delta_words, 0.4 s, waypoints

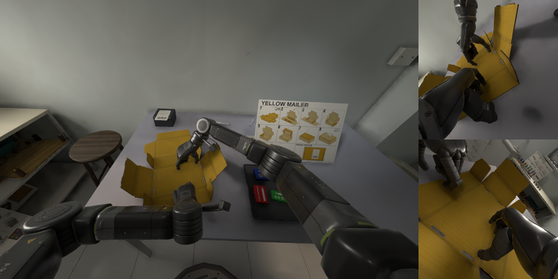R -89 546 418, -1 100 1, -91 0 -42, 49, tips 12 2 124, 13 90 125, 6 43 73, -10 40 65, -21 40 58. L -55 543 240, -2 99 10, 25 10 -96, 29, tips 16 -16 107, 16 -77 108, 6 -43 74, -10 -41 66, -22 -39 59. Base. Head -15 36. Camera 562, 2 67 74, 100 -3 0

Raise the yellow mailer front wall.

R right 4 down 20 near 3 tipnear 1 tipright 1 close 3t503502501i502501500m500500500r500500500l499499500 L down 4 away 2 tipaway 0 close 1t500499500i500500500m500500500r500500500l500500500 B500500500
